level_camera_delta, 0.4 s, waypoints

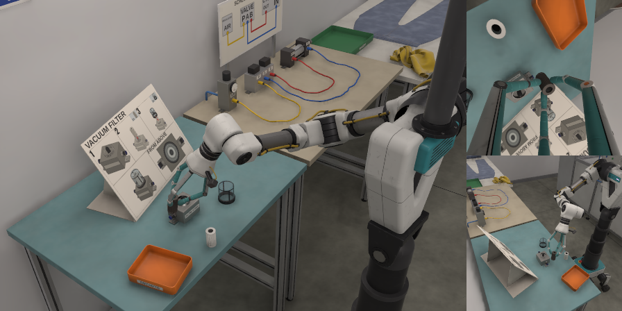R -196 951 1108, -53 85 3, -85 -53 5, 24, tips 0 -15 198, 19 10 199, -17 9 199. Camera 1079, -1 58 81, 100 3 0

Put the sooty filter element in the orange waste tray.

R477525389500500486485t500508498i480493494m520495494
